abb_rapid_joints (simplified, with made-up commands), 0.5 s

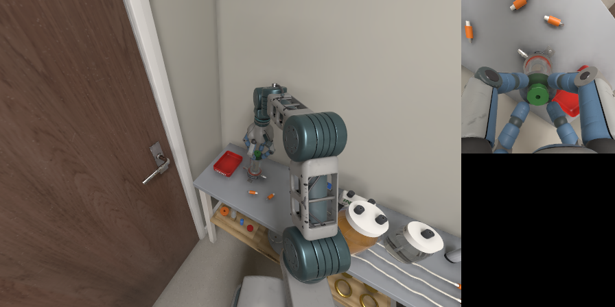R joints -19 -10 26 83 0 70 -44, 594 265 156, 0 0 -100, 29 96 0, 44, tips 0 -31 158, 31 0 158, 0 32 157, -32 0 157. Torso joints 548. Base. Camera 17 190 723, 67 23 -71, 33 -95 0
MoveAbsJ [-18.9,-10.3,26.4,83.0,-0.1,70.4,-44.0], v10, fine, tool0;
g_MoveTo 43.8;
Set_thumb [0.0,-31.2,157.7];
Set_index [31.5,0.0,157.6];
Set_middle [0.0,31.6,157.5];
Set_ring [-31.6,0.0,157.3];
Set_torso [548.3];
Set_base [0.0,0.0,0.0];

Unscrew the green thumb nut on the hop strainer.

MoveAbsJ [-26.2,-0.1,26.2,83.3,-0.2,70.5,13.3], v100, fine, tool0;
g_MoveTo 43.7;
Set_thumb [0.0,-31.6,156.9];
Set_index [31.6,0.0,157.5];
Set_middle [0.0,32.2,157.2];
Set_ring [-32.2,0.0,157.0];
